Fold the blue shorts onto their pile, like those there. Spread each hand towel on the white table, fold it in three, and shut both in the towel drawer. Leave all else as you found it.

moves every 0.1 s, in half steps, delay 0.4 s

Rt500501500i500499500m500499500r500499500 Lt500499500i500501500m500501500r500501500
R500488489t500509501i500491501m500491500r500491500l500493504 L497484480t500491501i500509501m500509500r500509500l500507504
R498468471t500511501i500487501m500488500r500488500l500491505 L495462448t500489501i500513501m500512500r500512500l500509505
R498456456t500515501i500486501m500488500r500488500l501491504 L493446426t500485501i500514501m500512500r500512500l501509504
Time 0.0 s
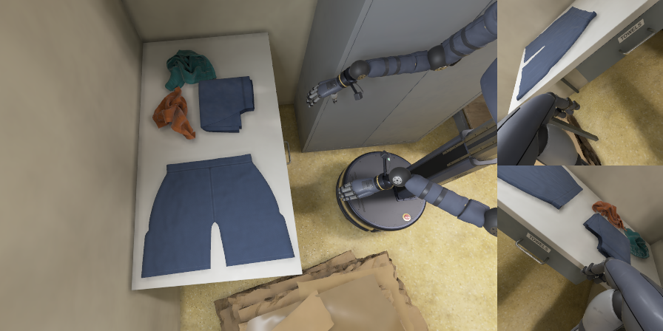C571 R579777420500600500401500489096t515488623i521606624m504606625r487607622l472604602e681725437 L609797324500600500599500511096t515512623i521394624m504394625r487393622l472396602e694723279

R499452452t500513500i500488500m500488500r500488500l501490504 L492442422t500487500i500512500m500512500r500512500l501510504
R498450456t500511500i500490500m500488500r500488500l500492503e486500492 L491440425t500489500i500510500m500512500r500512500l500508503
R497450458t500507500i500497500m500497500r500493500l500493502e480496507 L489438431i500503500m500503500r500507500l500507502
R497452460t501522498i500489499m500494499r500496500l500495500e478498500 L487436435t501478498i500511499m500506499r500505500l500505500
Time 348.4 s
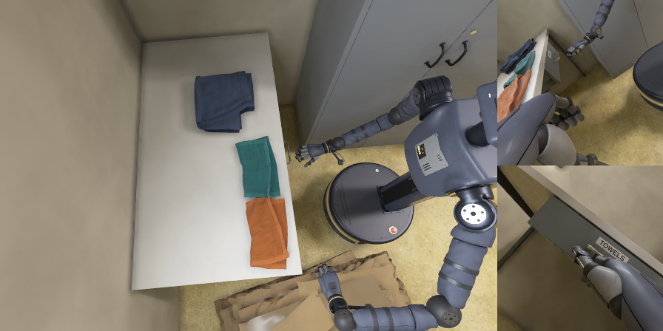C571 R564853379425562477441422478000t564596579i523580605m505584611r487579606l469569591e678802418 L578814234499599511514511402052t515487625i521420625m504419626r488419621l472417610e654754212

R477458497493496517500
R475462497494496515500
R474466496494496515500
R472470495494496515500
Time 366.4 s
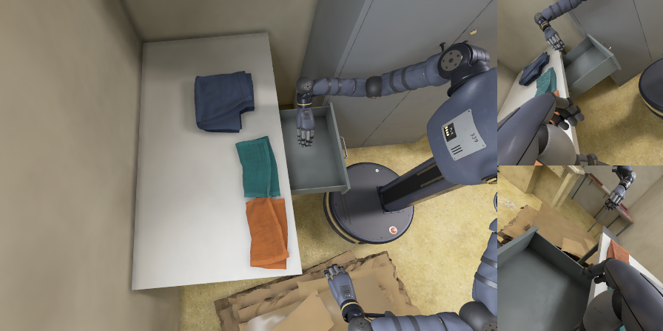C571 R560784386502599486511486402096t515488623i521604625m504606625r487607622l472603603e629753424 L578775234499599511514511401052t515487625i521420625m504419626r488419621l472417610e654714212

B507500500
B508500500
B508500500
B509500500
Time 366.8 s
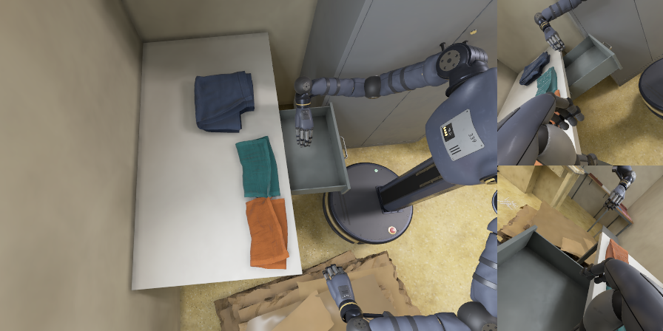C571 R558784386502599486511486402096t515488623i521604625m504606625r487607622l472603603e628753424 L576775233499599511514511401052t515487625i521420625m504419626r488419621l472417610e652714212

B510500500
B510500500
B510500500
B511500500
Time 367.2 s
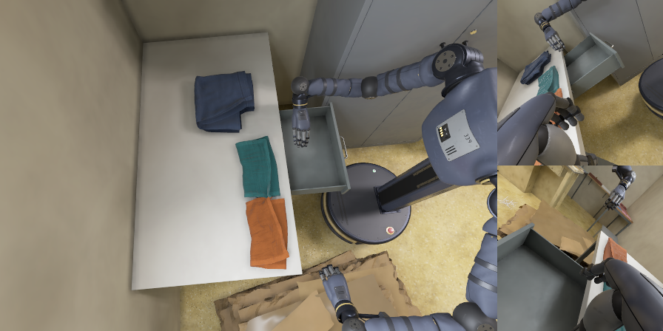C571 R555784385502599486511486402096t515488623i521604625m504606625r487607622l472603603e625753423 L573774233499599511514511402052t515487625i521420625m504419626r488419621l472417610e649714212

B511500500
B510500500
B510500500
B510500500
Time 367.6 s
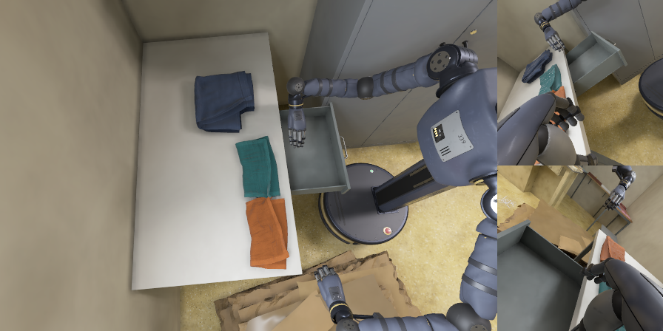C571 R551784385502599486511486402096t515488623i521604625m504606625r487607622l472603603e620753423 L568774233499599511514511402052t515487625i521420625m504419626r488419621l472417610e645714211

B510500500
B509500500
B508500500
B506500500
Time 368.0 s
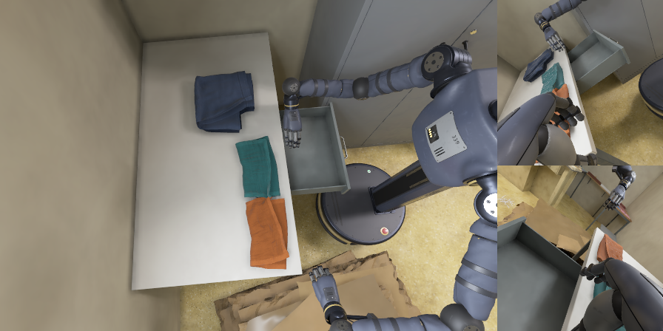C571 R546784384502599486511486402096t515488623i521604625m504606625r487607622l472603603e616753422 L564774232499599511514511402052t515487625i521420625m504419626r488419621l472417610e641714211

B505500500
B505500500
B504500500
B503500500
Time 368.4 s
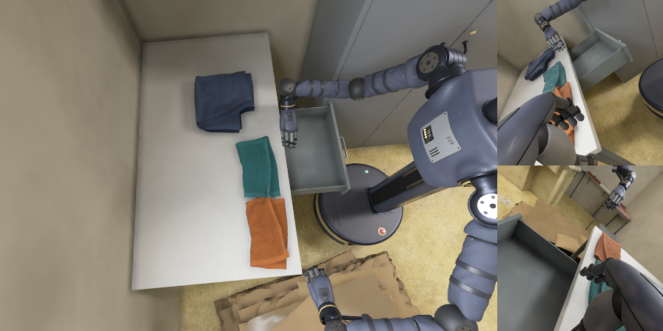C571 R542785384502599486511486402096t515488623i521604625m504606625r487607622l472603603e612753422 L560775232499599511514511402052t515487625i521420625m504419626r488419621l472417610e637714210

hold
hold
hold
hold
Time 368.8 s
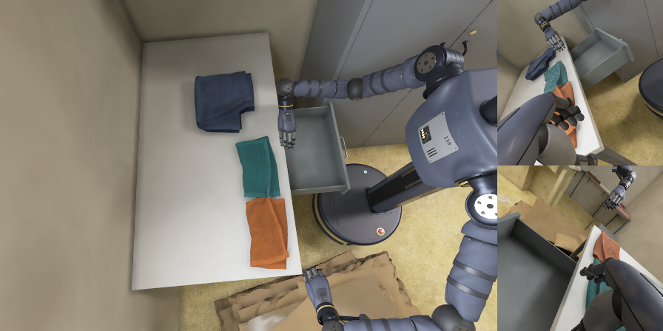C571 R541784384502599486511486402096t515488623i521604625m504606625r487607622l472603603e610753422 L558775232499599511514511402052t515487625i521420625m504419626r488419621l472417610e635714210

hold
hold
hold
hold
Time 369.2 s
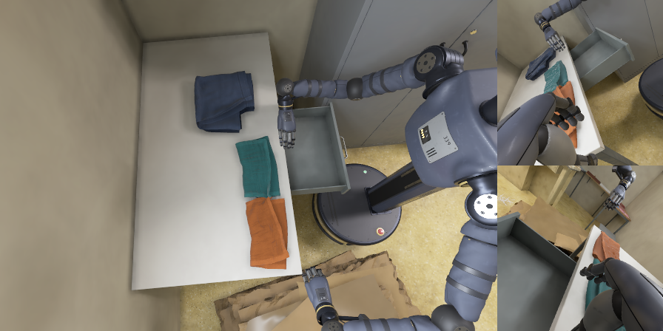C571 R541784384502599486511486402096t515488623i521604625m504606625r487607622l472603603e609753422 L558774232499599511514511401052t515487625i521420625m504419626r488419621l472417610e634714210

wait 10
R479490498500502500500t500507502i500495501m500495500r500495500l500496502 L478496511500498500500t500503500i500497501m500498500r500497500l500498500
R458482496499504502500t500514502i500488501m500488500r500488500l500490505 L458492520501496503500
R448480495499506502500t500513501m500488500r500488500l500490505 L447492524501496503500
R448482495501506503500t500511500i500494499m500488500r500488500l500489503 L446492522501496503500
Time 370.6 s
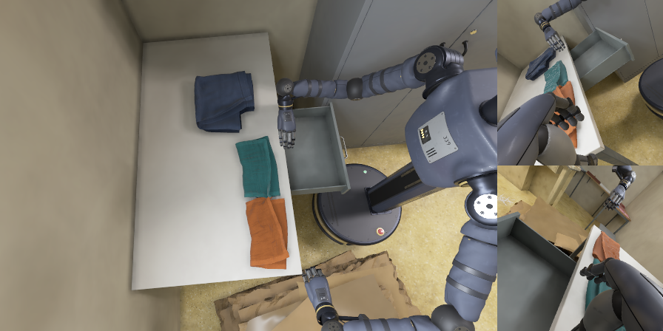C571 R540784384502599486511486402096t515488623i521604625m504606625r487607622l472603603e609753422 L558774231499599511514511402052t515487625i521420625m504419626r488419621l472417610e634714210

R451478493501506503500t500508499i500493499m500488500r500488500l500495502 L447492524501496503500
R453476494499506502500i500495500m500494500r500494500l500497501 L450492523499494502500
R452478496499506502500t500511500i500494500r500495500l500499500 L450490523499494502500
R450480495500506504500t500503500i500498500m500497500r500497500l500497500 L450490523500496504500
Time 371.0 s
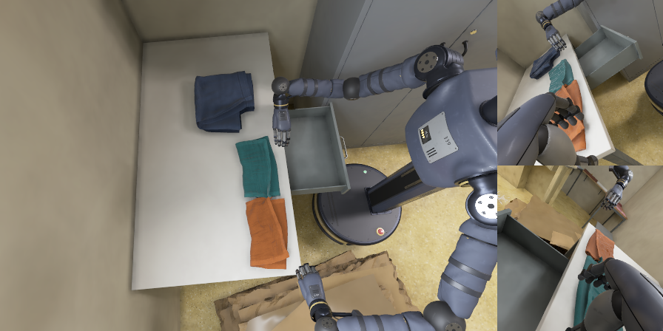C571 R533782383501599486509486401080t515500625i521593627m504596625r487597622l472594607e604750420 L551773235498599511516511402057t515489625i521417626m504418626r487417621l472415610e629716213

R450480495t500502500i500497500 L449492525500496504500
R450478495501506503500t500510499i500495499r500498500l500499500 L450492523501494503500
R451478493499506502500t501525496i499487499m500494499 L450492523501494503500
R453478494499506502500t500502500i500499500m500498500e463468479 L450492523501496503500
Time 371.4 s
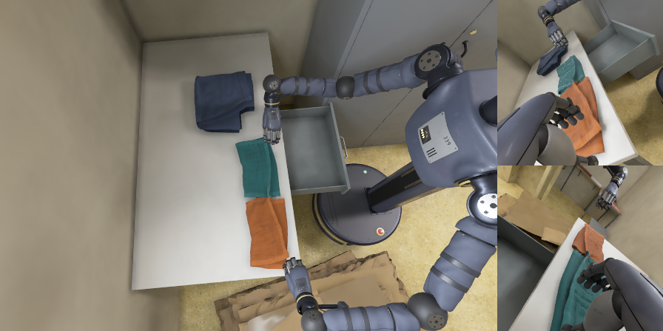C571 R523777382499599486505486401063t515508624i521587626m504587625r487587622l472588609e595745418 L540771240496599511519512403057t515489625i521417626m504418626r487417621l472415610e619717218

R452478496501506503500t499490501m500501500 L448492522501496503500
R454480497501506503500m500502500 L453492522499496502500
R471488497 L471494514
L491498505499498502500
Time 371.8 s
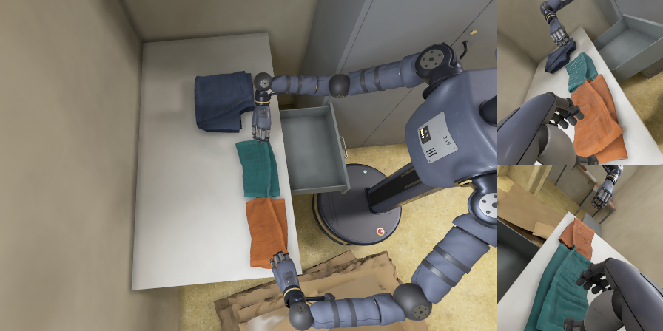C571 R512773381497599486501486401046t516520624i521580625m504583625r487584622l472586609e587738415 L529770245494599512523513403057t515489625i521417626m504418626r487417621l472415610e611717224

hold
hold
hold
hold
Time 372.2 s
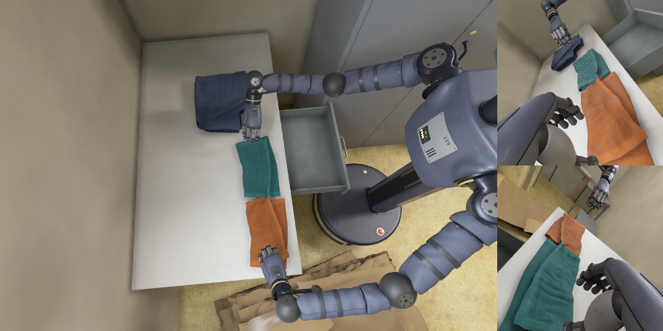C571 R503769380495599486498486401056t515511625i521582626m504583625r487584622l472586609e580730412 L519768249492599512525514404057t515489625i521417626m504418626r487417621l472415610e602716231

R497502501
hold
hold
hold
